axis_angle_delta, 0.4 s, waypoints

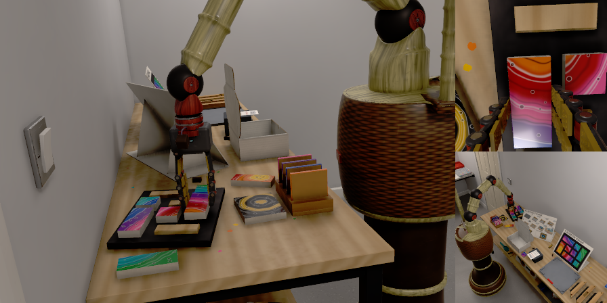R 594 288 894, 0 0 -100, 100 -6 0, 49. Base. Camera 451 1271 1307, 6 -95 -29, -100 -4 -8

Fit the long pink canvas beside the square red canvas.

position: -0.1 -0.1 -1.0; rotation: 0.82 -0.54 -0.20 0.2; gripper: 4.0
base: 0.0 0.0 0.0
